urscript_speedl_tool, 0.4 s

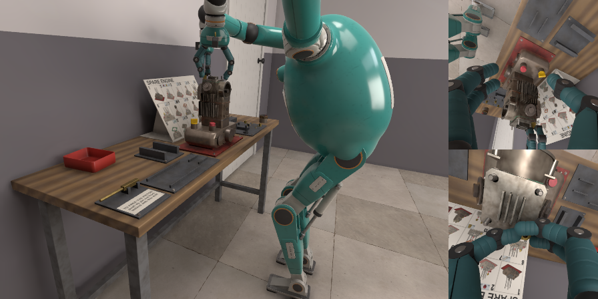R -72 88 1167, 0 100 0, -9 0 -100, 0, tips 0 -11 130, 12 -1 125, -12 15 131. L -31 61 931, 0 97 26, -100 0 0, 63, tips 0 41 145, 12 -39 147, -12 -39 147. Base. Camera 1063, 1 33 94, 100 -4 0

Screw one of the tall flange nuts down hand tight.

speedl(in_tool([-0.001, 0.010, 0.001, 0.00, 0.00, 1.63]), a=5) # right
rq_move(255) # right
set_thumb([0.000, 0.006, -0.001]) # right
set_index([0.000, 0.001, 0.004]) # right
set_middle([0.000, -0.003, -0.001]) # right
speedl(in_tool([0.000, 0.000, 0.000, 0.00, 0.00, 0.00]), a=5) # left
rq_move(127) # left
set_thumb([0.000, 0.000, 0.000]) # left
set_index([0.000, 0.000, 0.000]) # left
set_middle([0.000, 0.000, 0.000]) # left
set_base([0.000, 0.000, 0.000])
